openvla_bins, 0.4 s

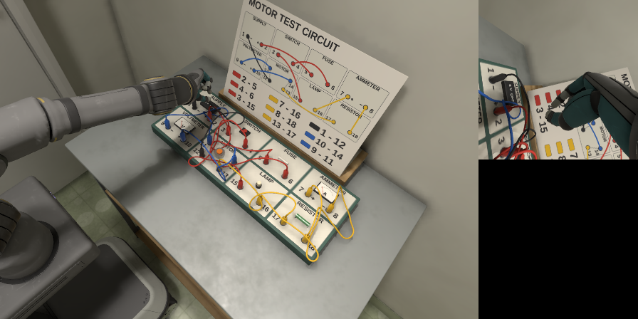R -79 -168 801, 40 31 86, 14 -95 27, 2, tips 13 29 103, 13 49 104, 5 37 62. Base. Camera 744, 4 -54 -84

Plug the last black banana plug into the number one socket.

152 185 128 116 117 161 22 127 121 131 127 136 131 128 128 129 128 128 128
